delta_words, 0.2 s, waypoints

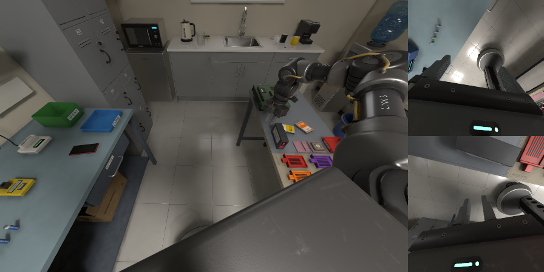R 370 536 562, 0 100 0, 40 0 -91, 26. L -549 261 156, 0 100 0, 92 0 39, 110. Base. Camera 698, 0 77 64, 100 0 0

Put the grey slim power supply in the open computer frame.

R right 6 down 2 near 1 ccw 4 L right 0 B500500500
